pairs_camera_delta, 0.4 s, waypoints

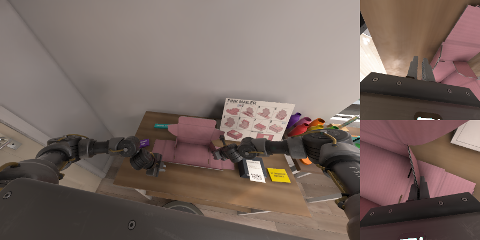R 230 214 803, -20 23 95, 91 -31 27, 2. L -97 280 698, 37 51 78, 14 -86 49, 12. Base. Camera 769, 0 -65 -76

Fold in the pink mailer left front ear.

R: position x=+0 y=+10 z=+8 rotation rx=-2.0 ry=+0.2 rz=-0.7 grip=-2 | L: position x=+1 y=-50 z=+50 rotation rx=-3.5 ry=-0.4 rz=+0.6 | base forward=+0 left=+0 turn_left=+0.0
